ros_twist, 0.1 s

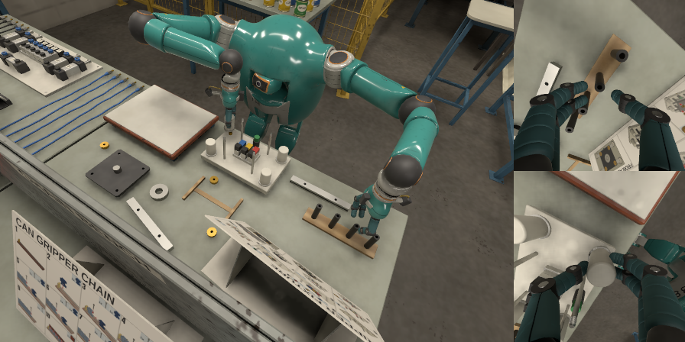R 356 -65 100, 0 -2 -100, -93 -37 1, 26, tips 0 -21 144, 12 22 146, -12 22 146. L 562 458 109, 0 0 -100, 93 37 0, 33, tips 0 26 145, 12 -25 147, -12 -25 147. Base. Camera 1024 277 765, -59 -19 -79, -40 91 8

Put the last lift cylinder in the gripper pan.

right_twist: {linear: {x: -0.003, y: 0.000, z: -0.007}, angular: {x: 0.00, y: 0.00, z: 0.00}}
right_gripper: {position: 0.011}
right_thumb: {thumb_x: 0.000, thumb_y: 0.000, thumb_z: 0.000}
right_index: {index_x: 0.000, index_y: 0.000, index_z: 0.000}
right_middle: {middle_x: 0.000, middle_y: 0.000, middle_z: 0.000}
left_twist: {linear: {x: 0.000, y: 0.000, z: 0.000}, angular: {x: 0.00, y: 0.00, z: 0.00}}
left_gripper: {position: 0.035}
left_thumb: {thumb_x: 0.000, thumb_y: 0.000, thumb_z: 0.000}
left_index: {index_x: 0.000, index_y: 0.000, index_z: 0.000}
left_middle: {middle_x: 0.000, middle_y: 0.000, middle_z: 0.000}
cmd_vel: {linear: {x: 0.000, y: 0.000}, angular: {z: 0.00}}
